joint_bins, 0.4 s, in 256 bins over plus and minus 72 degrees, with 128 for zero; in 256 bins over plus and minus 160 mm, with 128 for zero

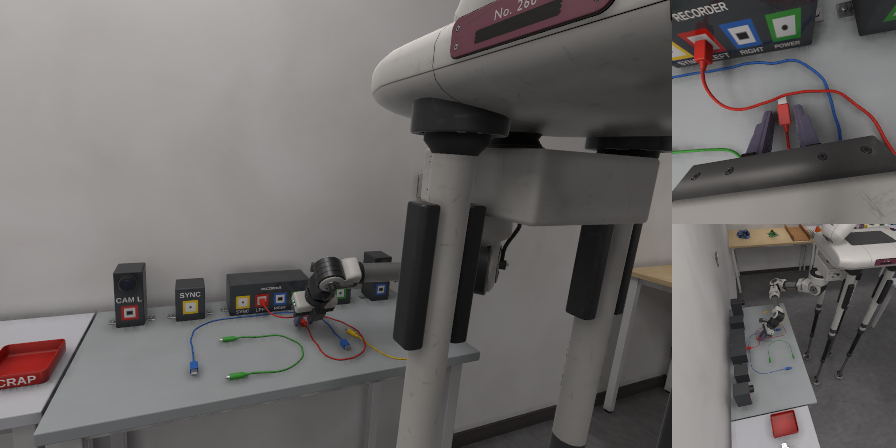R joints 50 73 -105 135 -150 86 -98, 675 131 17, 61 6 -79, 9 -100 0, 29. Torso joints 651. Base. Camera -228 430 468, 91 -38 -18, -38 -92 6

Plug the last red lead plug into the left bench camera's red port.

128 128 128 128 128 128 128 7 128 128 128 128
